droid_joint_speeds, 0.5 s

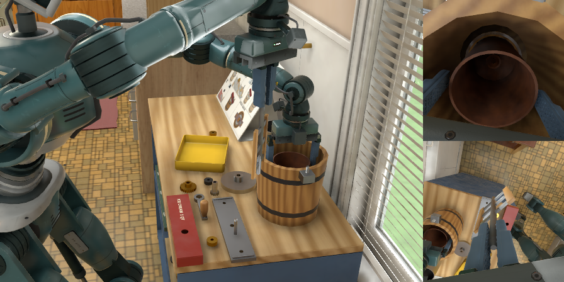R joints 121 22 -99 65 -65 106 -91, 523 -144 457, 0 0 -100, -71 -71 0, 9. L joints 91 16 -110 48 -76 76 -44, 617 167 149, 0 0 -100, 96 28 0, 110. Torso joints 411. Base. Camera 501 -949 786, -8 88 -46, 100 9 1

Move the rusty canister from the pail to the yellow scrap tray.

[0.00, 0.00, 0.00, 0.00, 0.00, 0.00, 0.00, 1.00, -0.03, -0.02, 0.00, -0.03, 0.00, -0.02, -0.01, 0.37, 0.000, 0.000, 0.000, 0.000]
